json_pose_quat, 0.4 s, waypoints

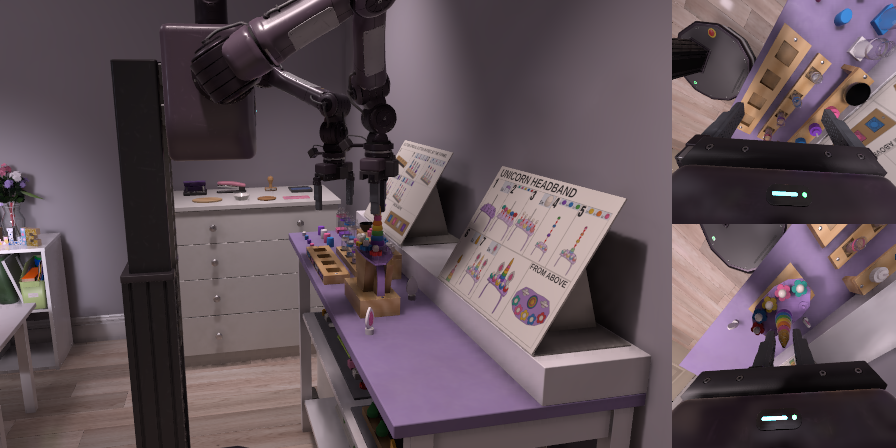R 416 -55 239, 0 0 -100, 62 79 0, 24. L 383 305 183, 0 0 -100, 87 50 0, 110. Base. Camera 57 -1337 514, 19 95 -23, 98 -20 -1
{"right": {"position": [0.416, -0.055, 0.239], "rotation": [0.002, 0.328, 0.945, -0.001], "gripper": 0.024}, "left": {"position": [0.383, 0.305, 0.183], "rotation": [0.001, 0.499, 0.866, -0.002], "gripper": 0.110}, "base": [0.000, 0.000, 0.000]}

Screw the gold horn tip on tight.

{"right": {"position": [0.416, -0.054, 0.240], "rotation": [0.000, 0.311, 0.950, -0.001]}, "left": {"rotation": [0.002, 0.499, 0.866, -0.002]}}
